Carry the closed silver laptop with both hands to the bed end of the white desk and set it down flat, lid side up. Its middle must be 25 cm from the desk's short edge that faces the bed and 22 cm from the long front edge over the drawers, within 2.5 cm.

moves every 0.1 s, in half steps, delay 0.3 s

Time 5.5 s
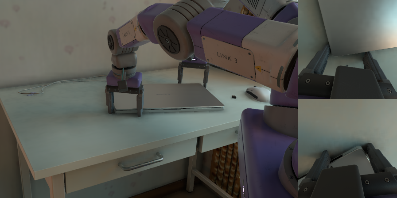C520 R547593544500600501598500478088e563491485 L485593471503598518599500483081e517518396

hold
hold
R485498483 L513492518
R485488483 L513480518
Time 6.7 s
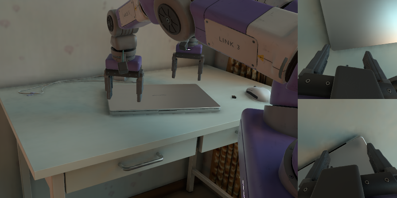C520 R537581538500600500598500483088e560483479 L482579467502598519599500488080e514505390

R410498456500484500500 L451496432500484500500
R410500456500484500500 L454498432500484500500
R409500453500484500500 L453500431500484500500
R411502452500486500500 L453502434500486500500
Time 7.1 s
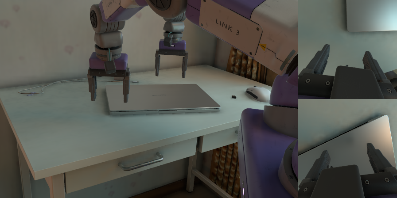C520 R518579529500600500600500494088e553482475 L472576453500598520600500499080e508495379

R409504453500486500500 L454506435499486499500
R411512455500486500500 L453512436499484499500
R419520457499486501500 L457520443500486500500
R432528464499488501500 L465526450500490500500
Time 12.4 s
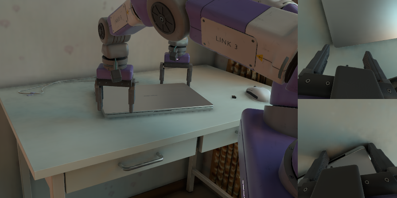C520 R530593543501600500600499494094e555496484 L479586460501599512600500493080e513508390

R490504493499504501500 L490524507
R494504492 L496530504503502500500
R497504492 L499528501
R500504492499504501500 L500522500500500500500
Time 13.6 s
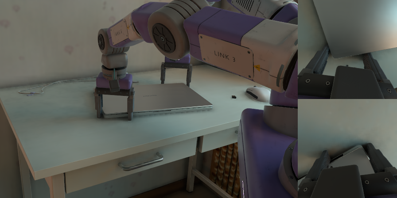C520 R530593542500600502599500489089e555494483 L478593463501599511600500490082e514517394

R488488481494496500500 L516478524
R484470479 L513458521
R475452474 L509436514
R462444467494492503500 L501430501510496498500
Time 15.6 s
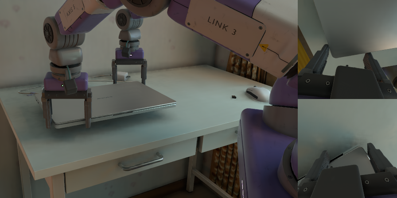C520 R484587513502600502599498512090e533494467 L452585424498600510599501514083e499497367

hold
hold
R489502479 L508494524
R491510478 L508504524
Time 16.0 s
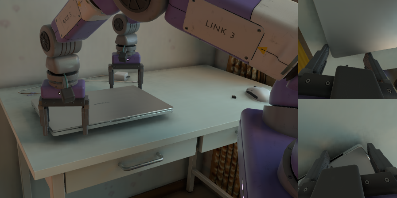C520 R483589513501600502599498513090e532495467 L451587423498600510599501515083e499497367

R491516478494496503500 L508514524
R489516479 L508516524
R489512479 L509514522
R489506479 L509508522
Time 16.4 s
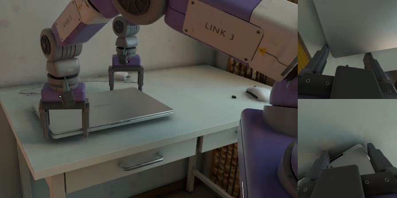C520 R483592513501600502599498513090e532497467 L451591423498600510599501515083e498499368

R489508479 L509510522
R489510479
hold
hold
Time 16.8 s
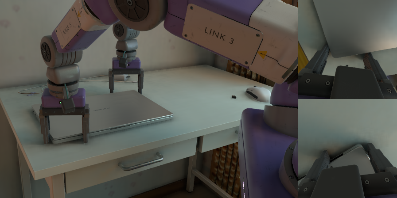C520 R483593513501600502599499513090e531498468 L451593423497599511599501515083e498501368

R492510485496496502504 L506510517504500498511
R494510492 L505510510
R497510497 L502510504
R500508503 L496506493
R502498507497498500500 L495498487503498500500
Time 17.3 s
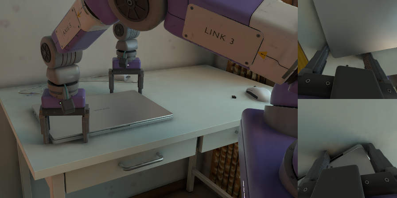C520 R483593513501600502599499513090e531499468 L452593424498599512599500514090e498501368

R500484511 L494484483
R503458514 L494458483
R505434515 L497436486
R506420514 L497420486
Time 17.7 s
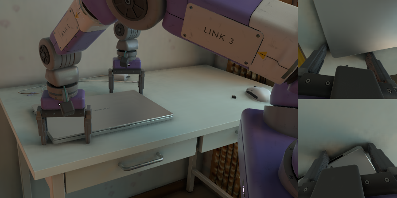C520 R483592514500600500599500515094e532499469 L451592422498599514599500515094e497499365

R506416514 L495416487
R505428513 L495428490
R503448508 L497448492
R500474506 L497474494
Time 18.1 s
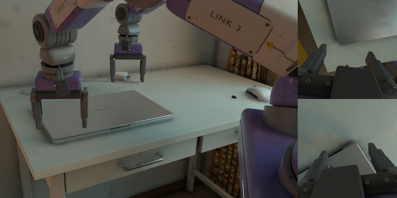C520 R484576517500600500599500515094e536492468 L450576419498599514599500515094e499490361

hold
L500500500
hold
hold
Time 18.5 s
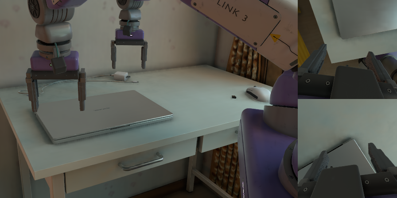C520 R485569518500600500599500515094e537491468 L449569418498599514599500515094e501487359

hold
hold
hold
hold
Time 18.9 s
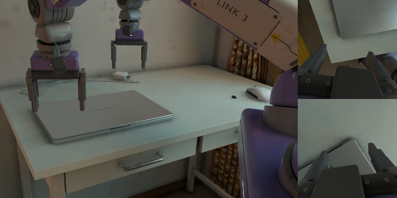C520 R485569518500600500599500515094e537491468 L450569418498599514599500515094e501487359

hold
hold
hold
hold
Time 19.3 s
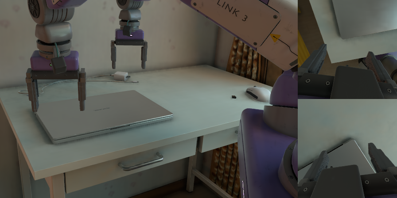C520 R485569518500600500599500515094e537491468 L450569418498599514599500515094e501487359

done
